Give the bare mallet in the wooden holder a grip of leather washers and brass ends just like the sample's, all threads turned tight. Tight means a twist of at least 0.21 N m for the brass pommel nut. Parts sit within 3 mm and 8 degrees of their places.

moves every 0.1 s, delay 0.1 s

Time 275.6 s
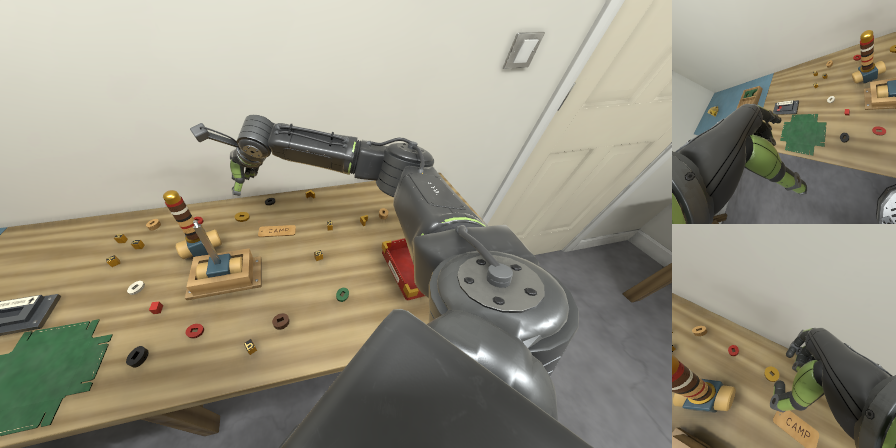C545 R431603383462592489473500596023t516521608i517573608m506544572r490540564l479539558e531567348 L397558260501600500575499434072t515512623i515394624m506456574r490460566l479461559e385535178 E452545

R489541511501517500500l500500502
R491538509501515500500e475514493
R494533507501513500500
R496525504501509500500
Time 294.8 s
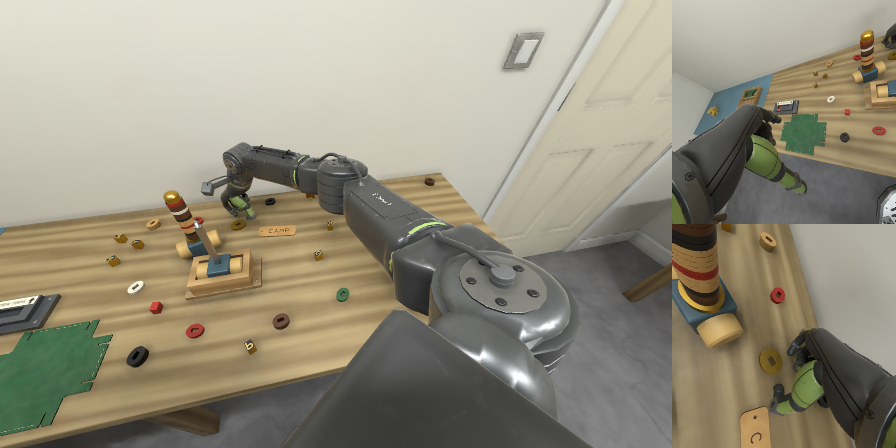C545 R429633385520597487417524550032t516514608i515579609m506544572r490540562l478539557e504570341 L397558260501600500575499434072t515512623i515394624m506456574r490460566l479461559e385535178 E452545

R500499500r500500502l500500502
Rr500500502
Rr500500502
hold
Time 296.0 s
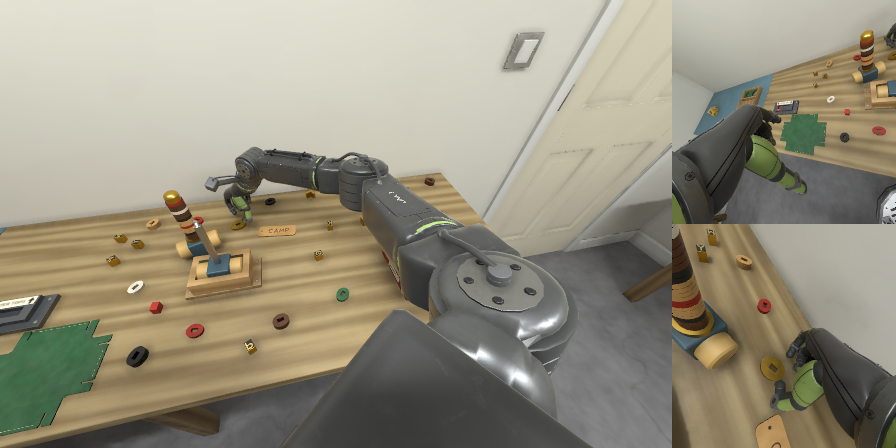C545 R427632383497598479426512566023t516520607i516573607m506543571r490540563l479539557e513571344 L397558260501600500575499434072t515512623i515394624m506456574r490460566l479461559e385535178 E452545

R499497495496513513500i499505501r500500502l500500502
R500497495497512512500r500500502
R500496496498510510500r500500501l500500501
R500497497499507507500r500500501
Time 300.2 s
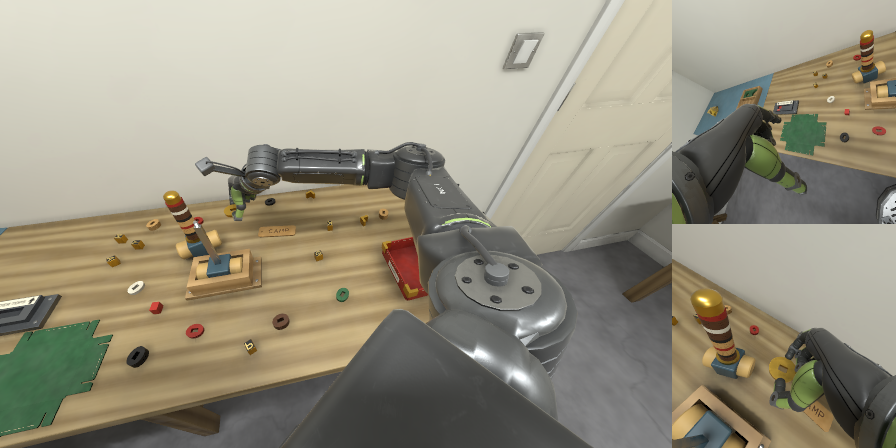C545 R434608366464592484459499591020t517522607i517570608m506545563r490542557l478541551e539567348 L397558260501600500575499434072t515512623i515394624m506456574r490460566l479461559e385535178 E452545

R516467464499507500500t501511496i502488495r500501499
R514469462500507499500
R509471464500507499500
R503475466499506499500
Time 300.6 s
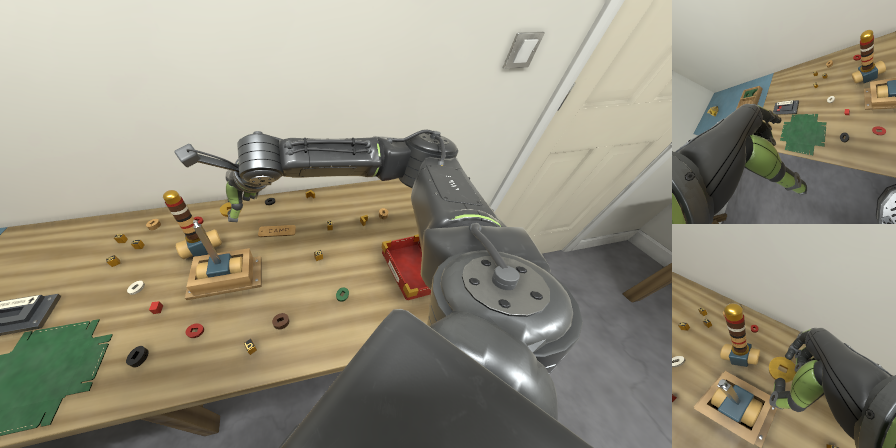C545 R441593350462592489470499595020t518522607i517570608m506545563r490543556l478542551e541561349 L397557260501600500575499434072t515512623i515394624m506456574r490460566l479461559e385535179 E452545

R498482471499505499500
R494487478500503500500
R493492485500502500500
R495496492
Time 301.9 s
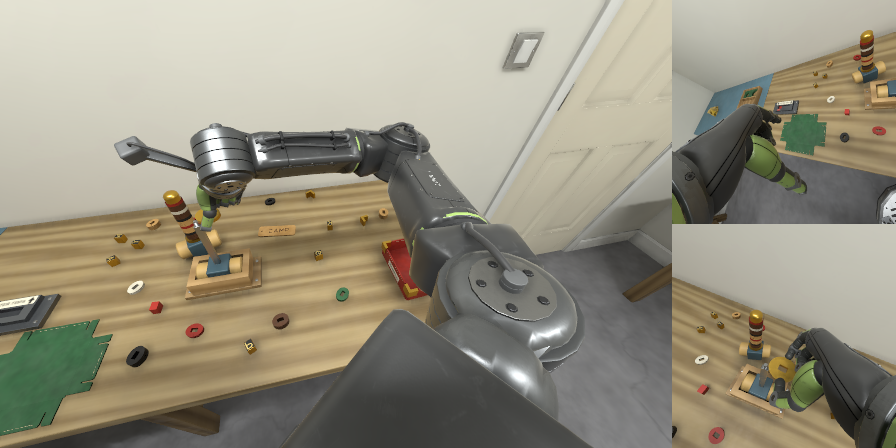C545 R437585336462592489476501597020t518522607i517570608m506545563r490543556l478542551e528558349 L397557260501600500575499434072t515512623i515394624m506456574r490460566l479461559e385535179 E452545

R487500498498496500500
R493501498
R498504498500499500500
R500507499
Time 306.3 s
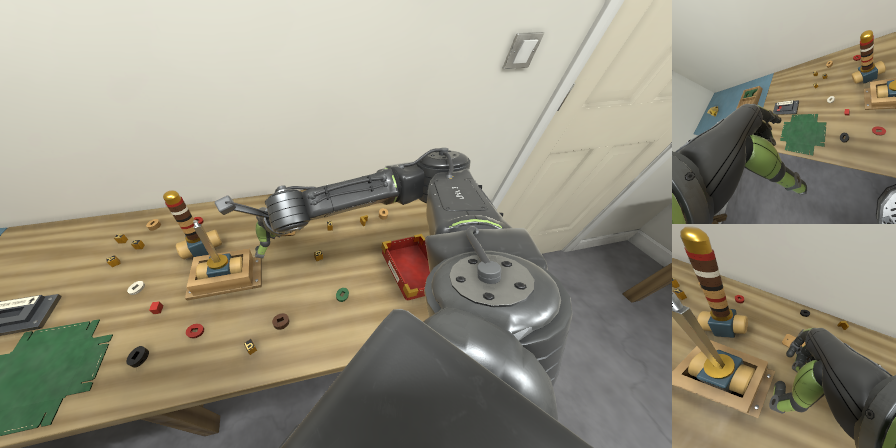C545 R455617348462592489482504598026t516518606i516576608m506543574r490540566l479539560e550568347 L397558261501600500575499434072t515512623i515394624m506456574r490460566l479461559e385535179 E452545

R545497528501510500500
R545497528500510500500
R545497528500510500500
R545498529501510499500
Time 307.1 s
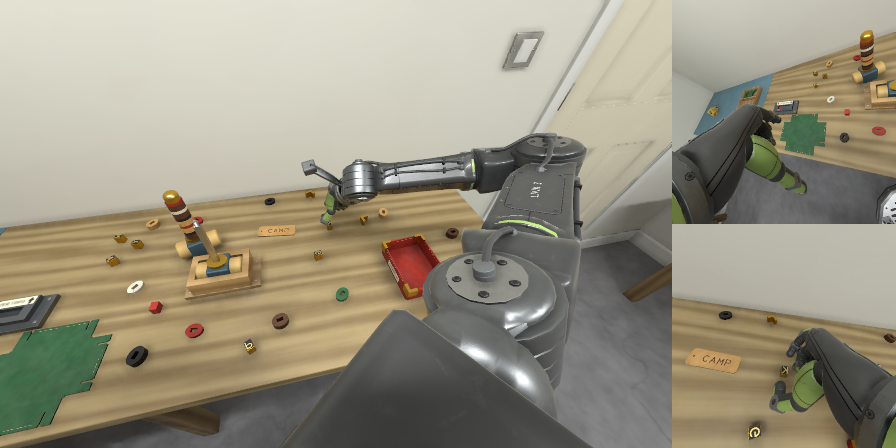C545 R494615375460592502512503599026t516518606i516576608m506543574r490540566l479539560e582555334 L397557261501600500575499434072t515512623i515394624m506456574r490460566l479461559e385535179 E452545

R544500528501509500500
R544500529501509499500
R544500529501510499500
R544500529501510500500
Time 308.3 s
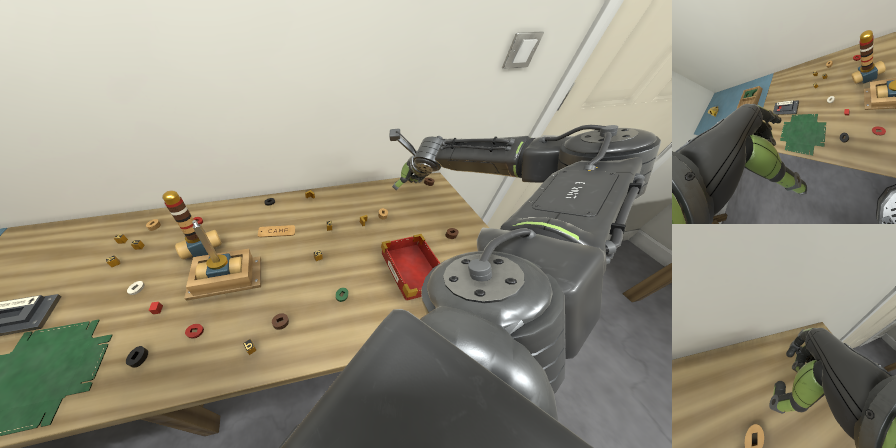C545 R552619416466592520553501585026t516518606i516576608m506543574r490540566l479539560e593547323 L397558261501600500575499434072t515512623i515394624m506456574r490460566l479461559e384535178 E452545

R543506529501510499500
R542508527501510500500
R540509526501510500500
R535510524500508499500
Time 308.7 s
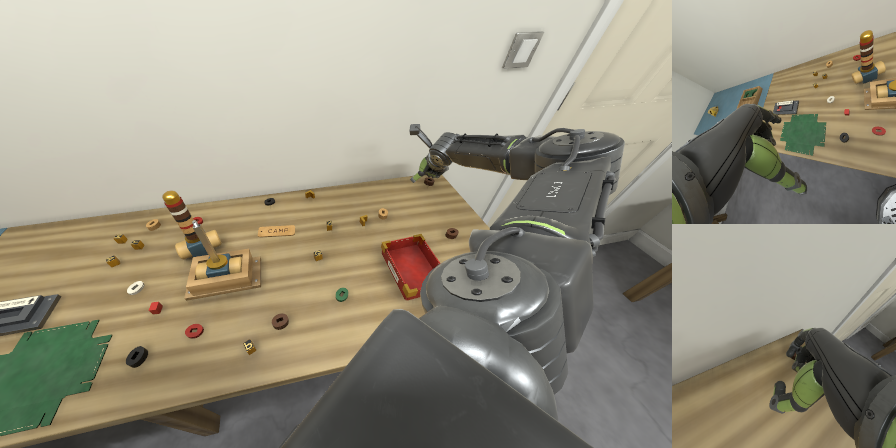C545 R571623429469592525565501576026t516518606i516576608m506543574r490540566l479539560e589551328 L396558261501600500575499434072t515512623i515394624m506456574r490460566l479461559e384535178 E452545

R530511520500506499500
R523511514501505499500
R515510510
R509508506501502499500
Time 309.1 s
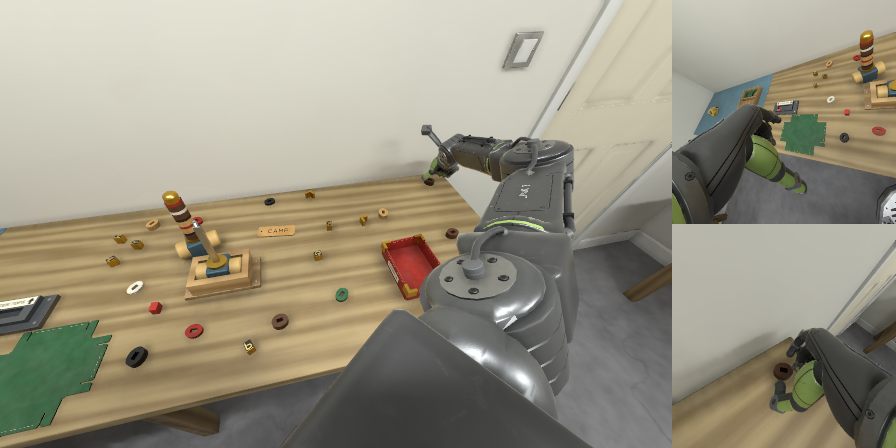C545 R583628437472592528572500570026t516518606i516576608m506543574r490540566l479539560e581557334 L396558260501600500575499434072t515512623i515394624m506456574r490460566l479461559e384535178 E452545

R506505503
R503502501
R501500499500500500500
hold
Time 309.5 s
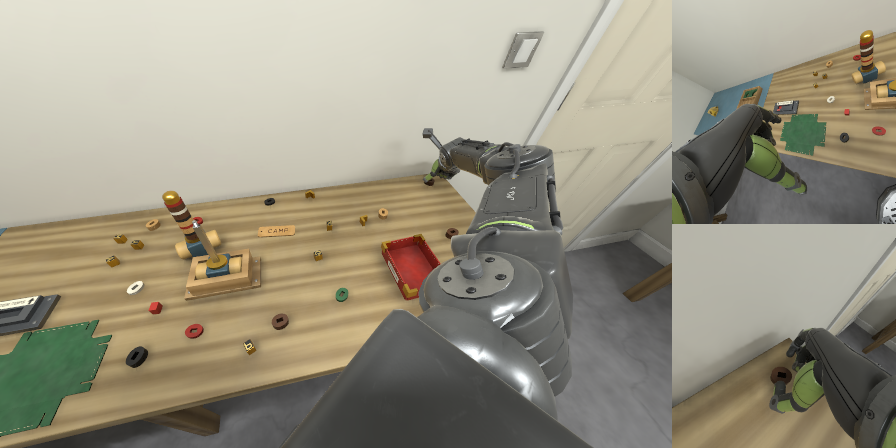C545 R585631439473592528572500569026t516518606i516576608m506543574r490540566l479539560e577561336 L396558260501600500575499434072t515512623i515394624m506456574r490460566l479461559e384536178 E452545

hold
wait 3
R499498498
hold
R499498498
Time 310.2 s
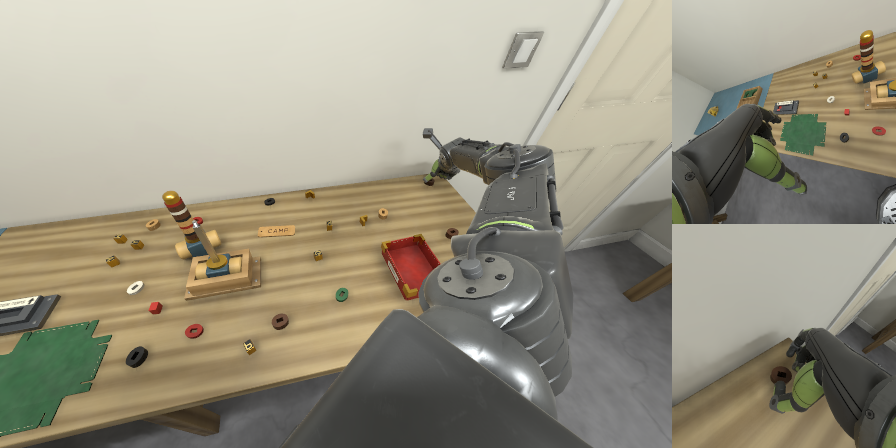C545 R585631439473592528572500569026t516518606i516576608m506543574r490540566l479539560e578561336 L396558260501600500575499434072t515512623i515394624m506456574r490460566l479461559e384536178 E452545

hold
hold
R499502498
R498506498
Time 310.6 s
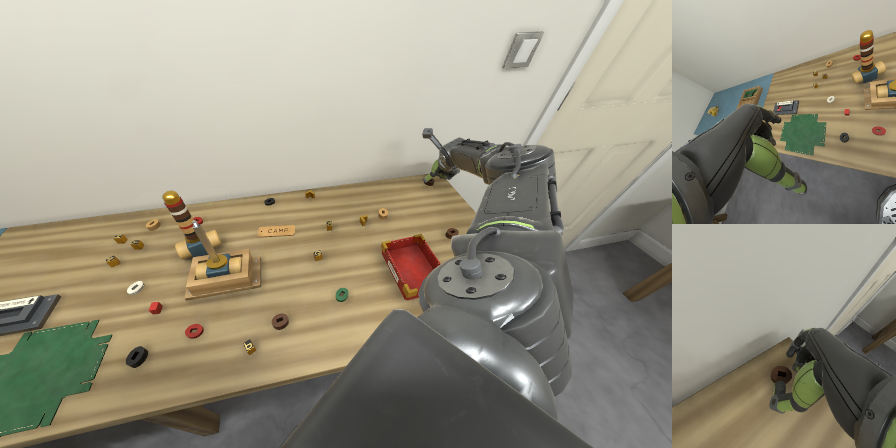C545 R585631439473592528572500569026t516518606i516576608m506543574r490540566l479539560e578561336 L396558260501600500575499434072t515512623i515394624m506456574r490460566l479461559e384536178 E452545

R498509498
R499509498
R499507498
R500504498
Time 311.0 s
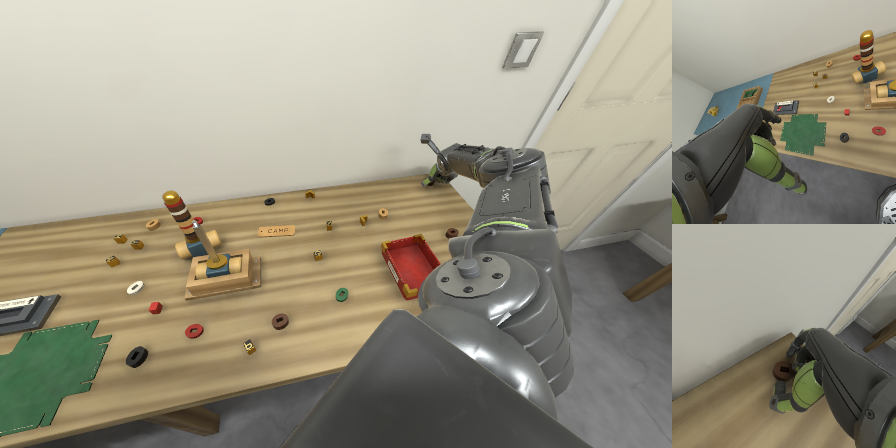C545 R584636439473592528572500569026t516518606i516576608m506543574r490540566l479539560e576562337 L396558260501600500575499434072t515512623i515394624m506456574r490460566l479461559e384535178 E452545

R500501498
hold
hold
Rt501504500i501495500
hold
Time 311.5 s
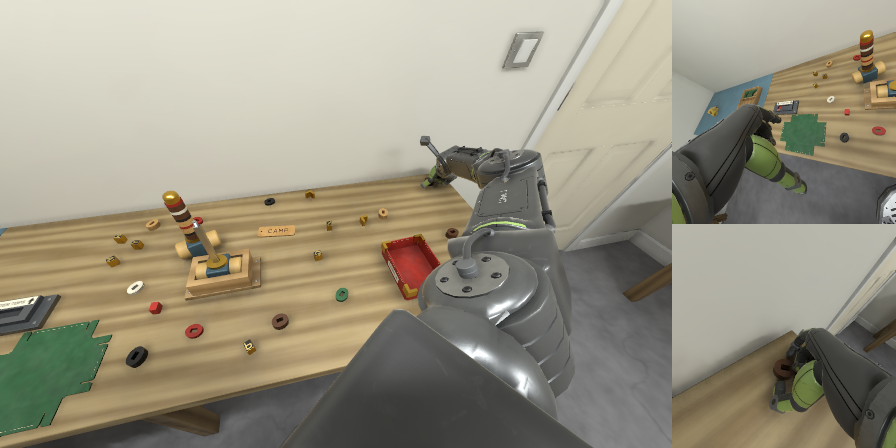C545 R584637439473592528572500569026t516518606i516576608m506543574r490540566l479539560e576563337 L396558260501600500575499434072t515512623i515394624m506456574r490460566l479461559e384536178 E452545

Ri500495500
Rt500502500i500495500
Rt500502500i501495500
Rt500499500i501495500
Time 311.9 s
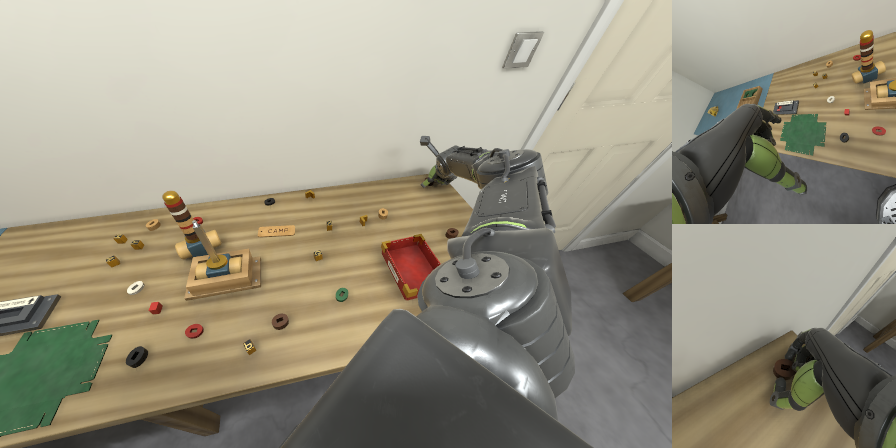C545 R584637439473592528572500569018t517523606i517568608m506543574r490540566l479539560e576563337 L396558260501600500575499434072t515512623i515394624m506456574r490460566l479461559e384536178 E452545

Rt499496500i500495500
Ri500495500
Ri501495500
Ri501495500
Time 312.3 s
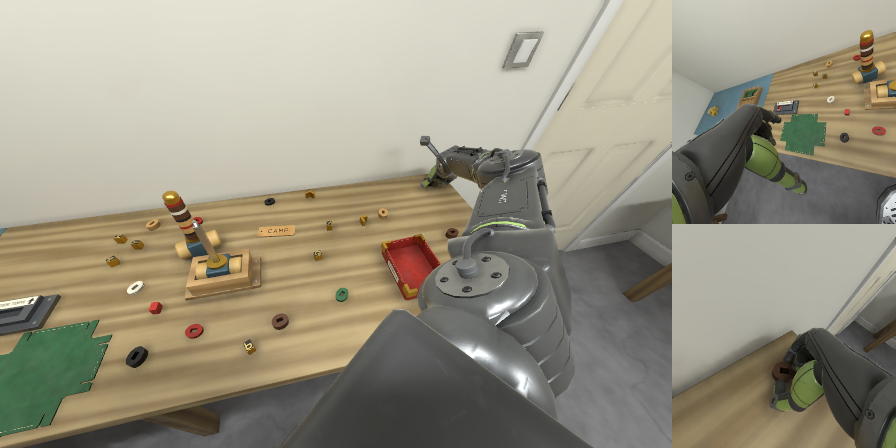C545 R584637439473592528572500569018t516519606i518562608m506543574r490540566l479539560e576563337 L396558260501600500575499434072t515512623i515394624m506456574r490460566l479461559e384536178 E452545

Ri500494500
Rt500503500i500498499
Rt501506499i501497497m500500497r500500498l500500498
Rt501509498i501494495r500500497l500500497
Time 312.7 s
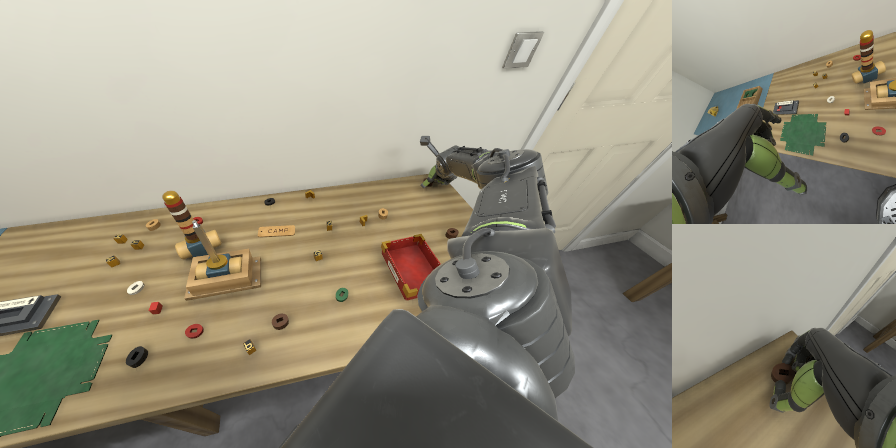C545 R584637439473592528572500569017t516520607i518560609m506543574r490540566l479539560e576563337 L396558260501600500575499434072t515512623i515394624m506456574r490460566l479461559e384536178 E452545

Rm500500497r500500497
Ri502491495m500500497r500500497l501500497
R499495498t499503497m500500497r500500497
R497489497m500500497r500500497l500500498
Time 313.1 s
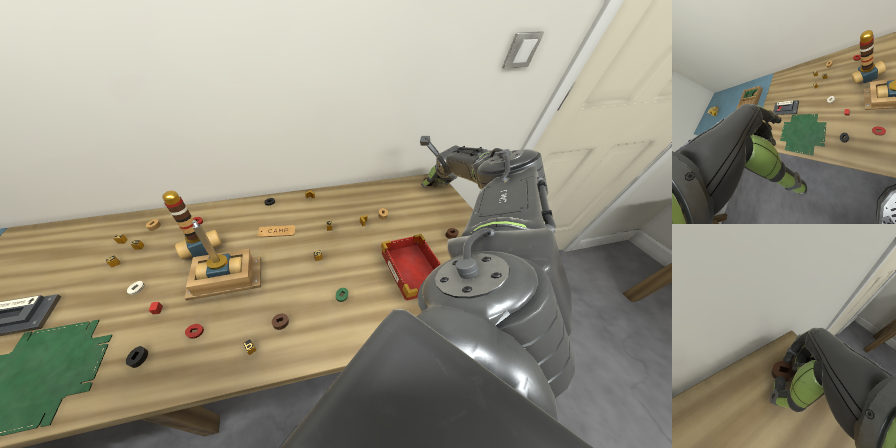C545 R584636438473592528572500569014t518524607i518562609m506543570r490540562l479539556e576563337 L396558260501600500575499434072t515512623i515394624m506456574r490460566l479461559e384536178 E452545

R492482493500499500500m500500497r500500497l500500498
R484474487500497500500
R477470480500495501500t498503498m500500497r500501498l500501498
R470469475500494501500
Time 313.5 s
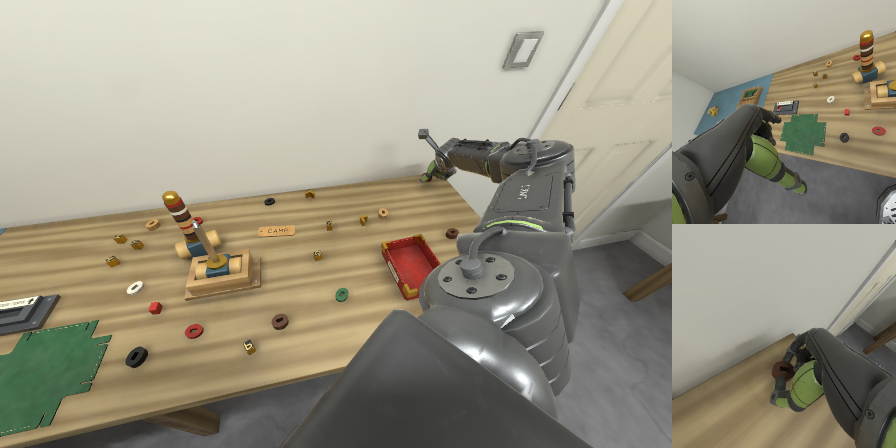C545 R579628435473592528570500571014t518524607i519562608m506544566r490540559l479539553e581557334 L396558260501600500575499434072t515512623i515394624m506456574r490460566l479461559e384535178 E452545

R464472472500493500500
R460475470500492500500m500501498r499501499l500501499e518488483
R459478469499492500500
R459481468499492501500
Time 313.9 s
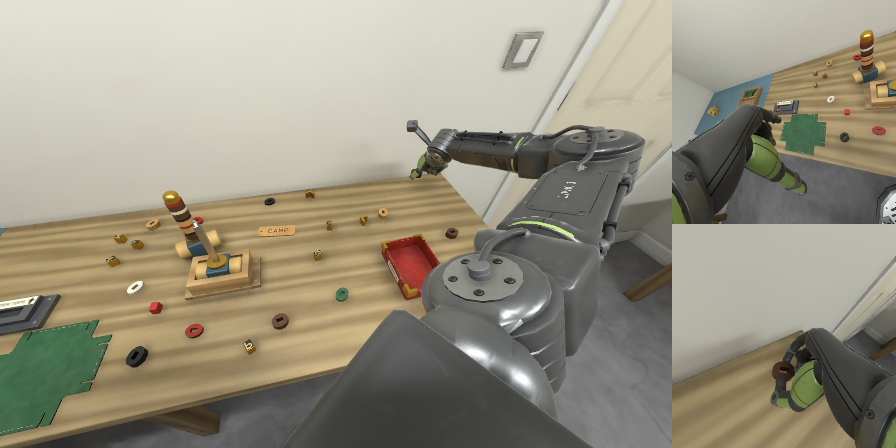C545 R564617423470592525563499578014t517524607i519562608m506544564r490541557l479541552e591549325 L396558260501600500575499434072t515512623i515394624m506456574r490460566l479461559e384535178 E452545

R459482468499492501500r500501499l500501499
R458483468499492500500
R457484468500493500500
R457484468500493501500
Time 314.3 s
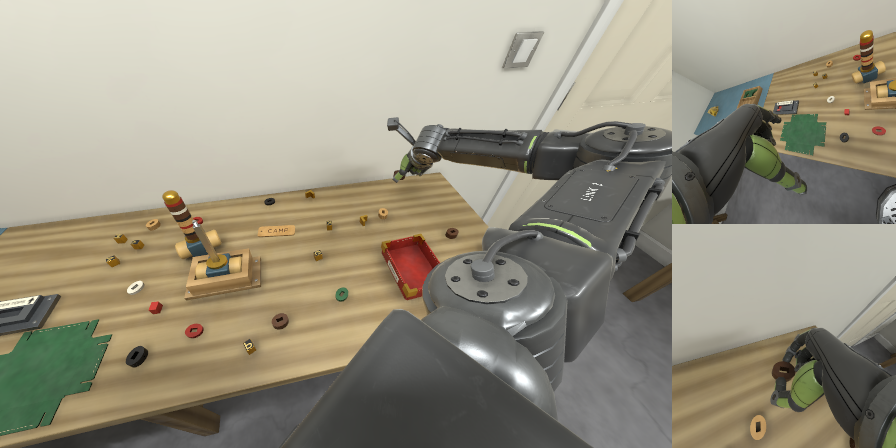C545 R546609409468592521553499585014t517524607i519562608m506545563r490542556l478542551e595545321 L396557261501600500575499434072t515512623i515394624m506456574r490460566l479461559e384535179 E452545

R458484468499492501500
R458485468499492500500
R457486469500492500500
R457487469500492500500
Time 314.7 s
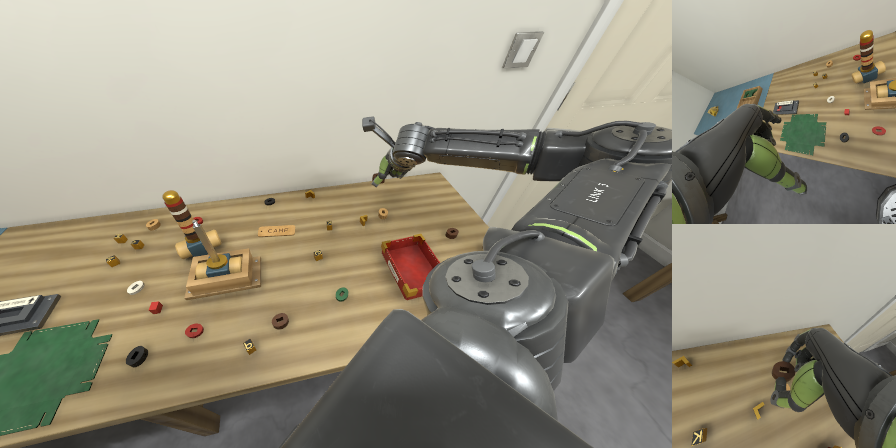C545 R527603395465592518544500590014t517524607i519562608m506545563r490542556l478542551e596545320 L397557261501600500575499434072t515512623i515394624m506456574r490460566l479461559e384535179 E452545

R457487468499492500500
R457486468499492500500
R457486469500492500500
R457487469500493500500
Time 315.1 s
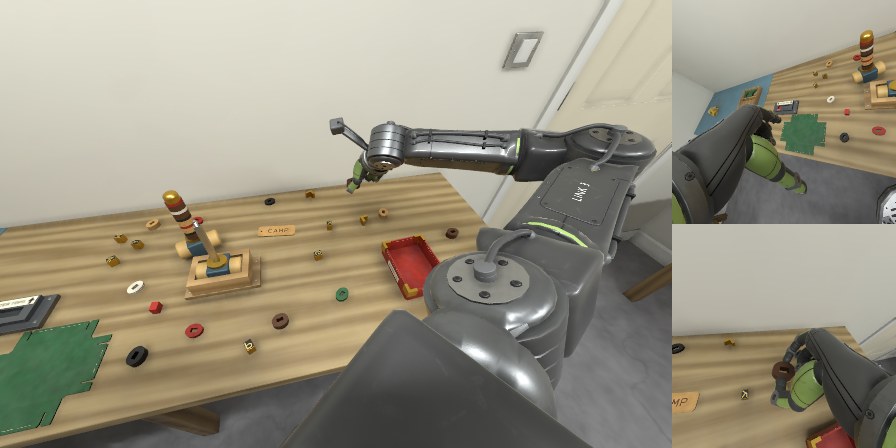C545 R509597381464592513533500594014t517524607i519562608m506545563r490542556l478542551e591548325 L397557261501600500575499434072t515512623i515394624m506456574r490460566l479461559e385535179 E452545

R457488468500493500500
R457488468500492500500
R456488469500492500500e466513525
R456489469499493500500e461511525
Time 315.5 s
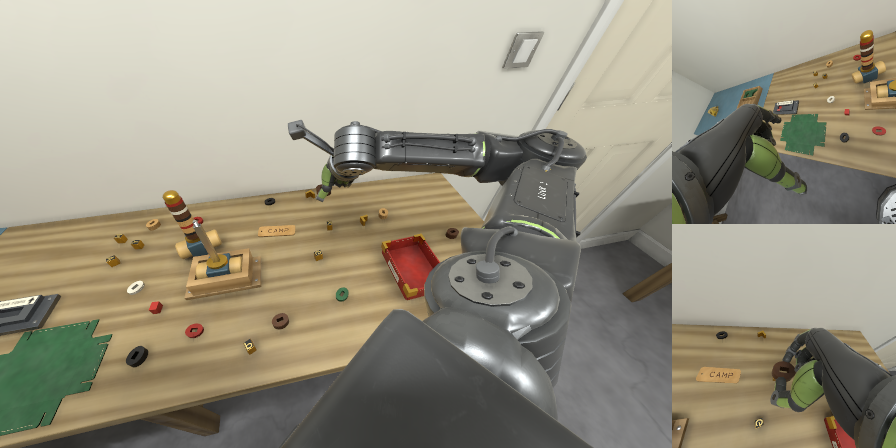C545 R490592367462592509522499598014t517524607i519562608m506545563r490542556l478542551e581554335 L397558261501600500575499434072t515512623i515394624m506456574r490460566l479461559e385535179 E452545

R456489469500493501500e455510523
R456490470500492500500e453509521
R456489470500492500500
R456489470500493500500
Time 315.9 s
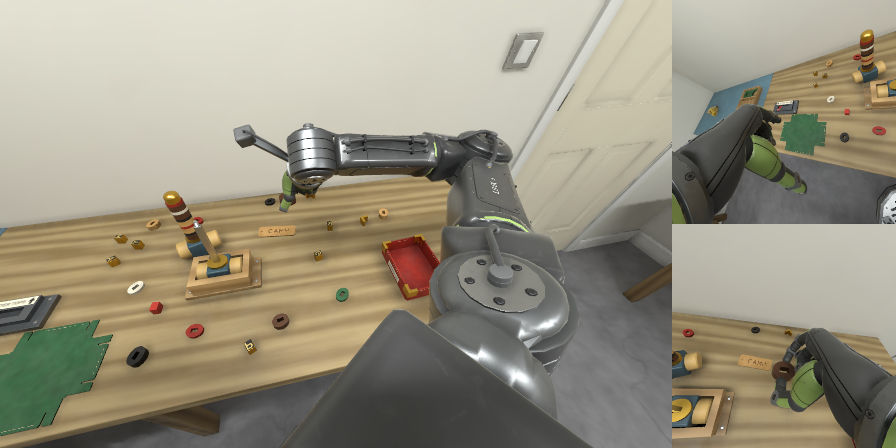C545 R471588353461592504511500599014t517524607i519562608m506545563r490542556l478542551e561559345 L397558261501600500575499434072t515512623i515394624m506456574r490460566l479461559e385535179 E452545

R457490471500493500500
R458491473500493500500
R462493477500494501500e455499502
R467495481500495501500e463497500
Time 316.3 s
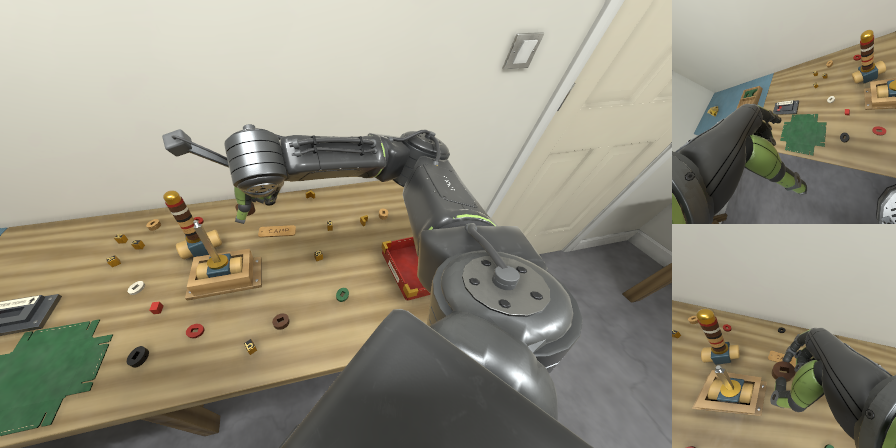C545 R452585341461592500501500600014t517524607i519562608m506545563r490542556l478542551e538561349 L397558261501600500575499434072t515512623i515394624m506456574r490460566l479461559e385535179 E452545

R474496486
R481497490500498500500
R487498493e486492499
R492498496e493488500
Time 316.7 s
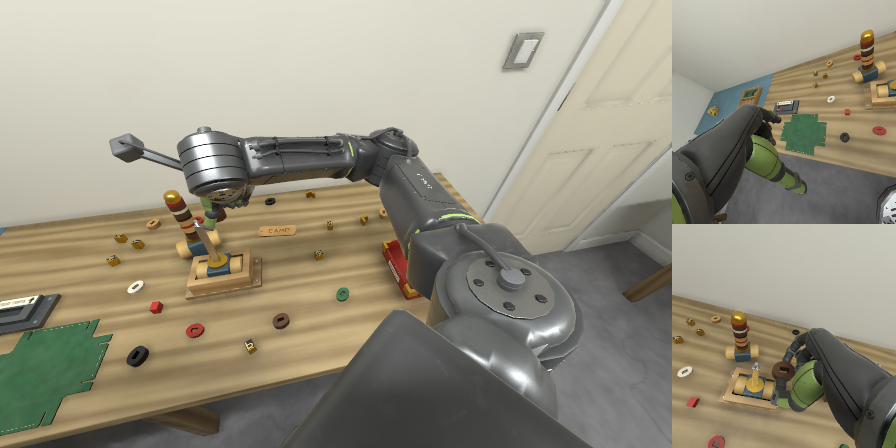C545 R441583335461592499496500600014t517524607i519562608m506545563r490542556l478542551e524560349 L397558260501600500575499434072t515512623i515394624m506456574r490460566l479461559e385535179 E452545

R496498498e497492500
hold
hold
hold
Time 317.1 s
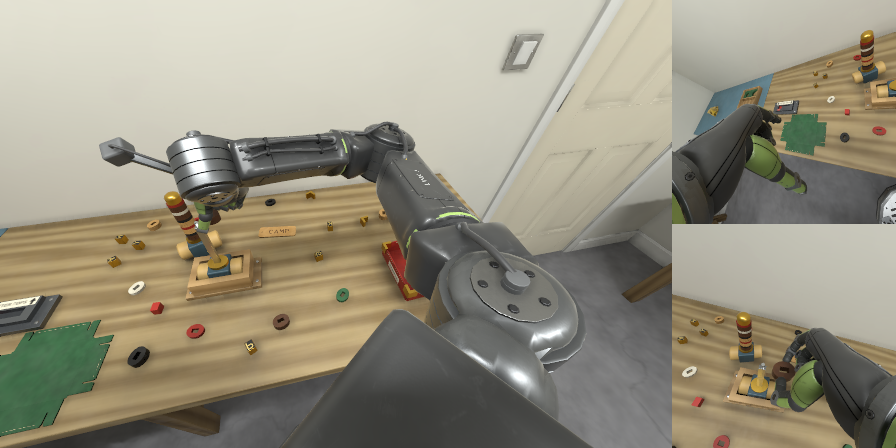C545 R439584335461592499496500600014t517524607i519562608m506545563r490542556l478542551e522557349 L397558261501600500575499434072t515512623i515394624m506456574r490460566l479461559e385536179 E452545

hold
hold
hold
R502499500
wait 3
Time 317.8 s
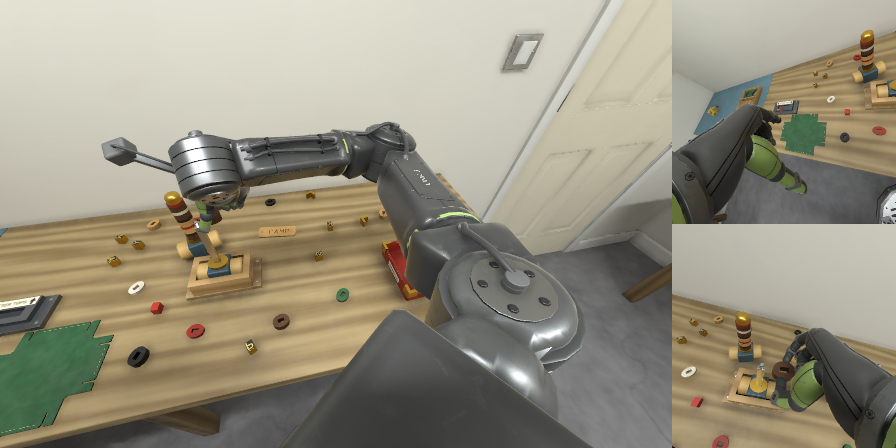C545 R439584335461592499496500600014t517524607i519562608m506545563r490542556l478542551e522558349 L397558260501600500575499434072t515512623i515394624m506456574r490460566l479461559e385536178 E452545

R495499500500501500500
R489499501
R484499501500502500500
R483499501500503500500
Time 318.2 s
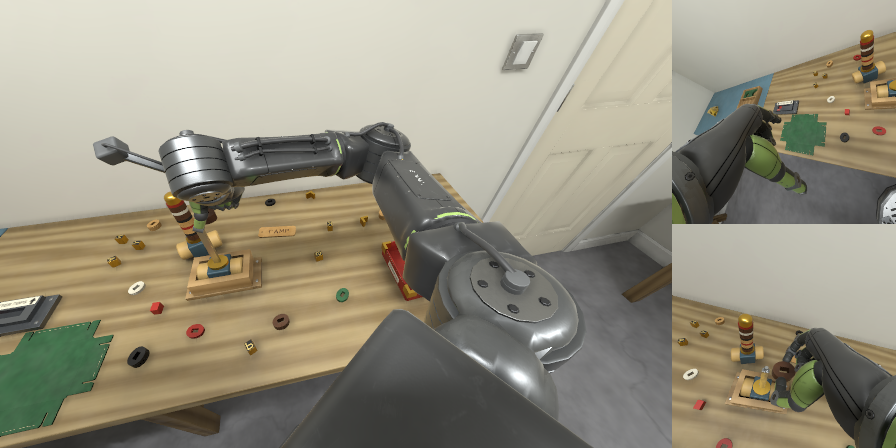C545 R436584335461592499497500600014t517524607i519562608m506545563r490542556l478542551e520558348 L397558261501600500575499434072t515512623i515394624m506456574r490460566l479461559e385536178 E452545

R486500501
R491501500
R496503500501501501500
R500506500
